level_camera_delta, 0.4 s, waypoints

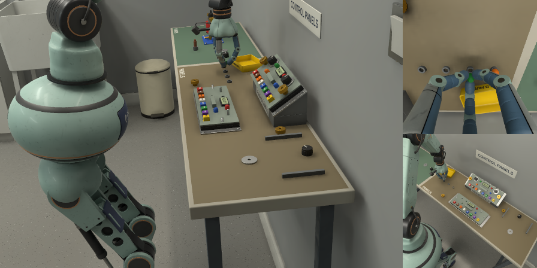R 44 504 1600, 1 100 0, 42 0 91, 9, tips 0 -11 147, 11 7 147, -12 7 146. Base. Camera 542, -3 43 90, 100 7 0

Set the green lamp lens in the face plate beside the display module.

R497464443500509501491t500506497i493495496m505497498 B500500500
